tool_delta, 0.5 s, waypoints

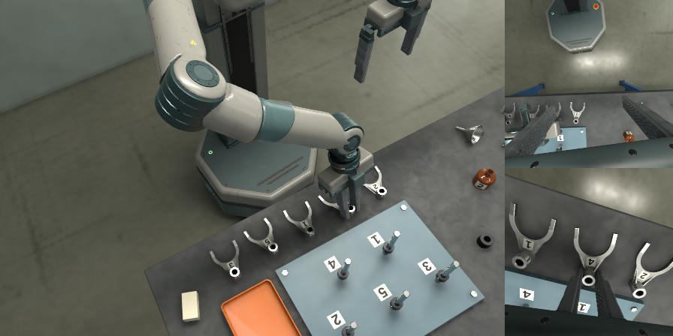R 183 959 444, 17 96 -23, 81 0 59, 23. L 246 679 671, 0 100 0, 83 0 56, 128. Camera 979, -6 86 51, 100 7 0

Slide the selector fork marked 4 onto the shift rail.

R475496424500501500477 L500500500500500500500
